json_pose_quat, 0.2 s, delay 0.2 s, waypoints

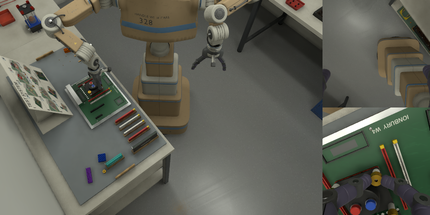R 313 -332 82, 0 0 -100, 96 26 0, 10, tips 0 -14 145, 0 13 145. L 369 254 360, 0 0 -100, 0 -100 0, 126, tips 0 75 146, 0 -74 147. Base. Camera 1136 68 1388, -47 -3 -88, -5 100 0
{"right": {"position": [0.313, -0.332, 0.082], "rotation": [0.001, -0.607, -0.795, -0.001], "gripper": 0.010, "thumb": [0.000, -0.014, 0.145], "index": [0.000, 0.013, 0.145]}, "left": {"position": [0.369, 0.254, 0.360], "rotation": [0.001, -1.000, 0.001, 0.001], "gripper": 0.126, "thumb": [0.000, 0.075, 0.146], "index": [0.000, -0.074, 0.147]}, "base": [0.000, 0.000, 0.000]}

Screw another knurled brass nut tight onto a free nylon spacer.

{"right": {"position": [0.313, -0.332, 0.083], "rotation": [0.002, -0.730, -0.683, -0.001], "gripper": 0.011, "thumb": [0.000, -0.016, 0.145], "index": [0.000, 0.015, 0.146]}, "left": {"position": [0.368, 0.254, 0.360], "rotation": [0.000, -1.000, 0.000, 0.000]}, "base": [0.000, 0.000, -0.001]}
